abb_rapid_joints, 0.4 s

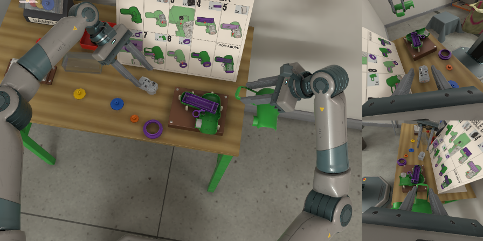R joints 66 38 -31 82 -88 100 -42, 704 -246 158, 12 63 -77, 98 -19 0, 41. L joints 89 22 -89 47 -46 86 -87, 740 90 84, -25 -67 -71, -94 34 0, 58. Torso joints 566. Base. Camera 210 -124 1150, 35 6 -94, 18 -98 1
T_ROB_R: MoveAbsJ [66.4,38.0,-30.7,81.6,-88.3,100.3,-42.1], vmax, fine, tool0;
T_ROB_R: g_MoveTo 41.2;
T_ROB_L: MoveAbsJ [88.8,22.4,-89.0,47.1,-46.1,86.4,-87.2], vmax, fine, tool0;
T_ROB_L: g_MoveTo 58.1;
Set_torso [566.1];
Set_base [0.0,0.0,0.0];

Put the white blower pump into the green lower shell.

T_ROB_R: MoveAbsJ [66.6,37.9,-30.8,81.5,-88.3,100.3,-42.0], vmax, fine, tool0;
T_ROB_R: g_MoveTo 31.3;
T_ROB_L: MoveAbsJ [88.1,22.5,-91.0,49.4,-45.2,83.1,-86.6], vmax, fine, tool0;
Set_torso [564.9];
